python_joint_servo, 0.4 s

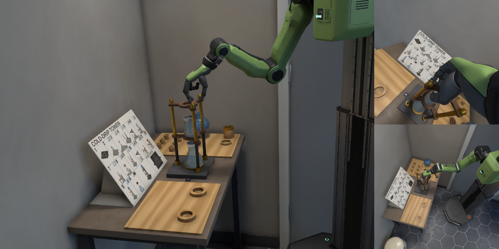R joints 13 17 111 -91 28, 525 -278 341, 1 0 -100, 89 -45 1, 29, tips 15 27 124, 25 74 127, 6 67 125, -10 40 66. Torso joints 900. Base. Camera 1111 1217 780, -32 -89 -32, -93 36 -8
arm.servo_j([0.229, 0.290, 1.940, -1.582, 0.485])
arm.gripper.move(0.029)
arm.move_thumb(0.015, 0.027, 0.124)
arm.move_index(0.025, 0.074, 0.127)
arm.move_middle(0.006, 0.067, 0.125)
arm.move_ring(-0.010, 0.040, 0.066)
torso.move(0.900)
base.move(0.000, 0.000, 0.000)

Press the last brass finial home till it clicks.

arm.servo_j([0.267, 0.276, 1.878, -1.559, 0.455])
arm.gripper.move(0.026)
arm.move_index(0.024, 0.068, 0.125)
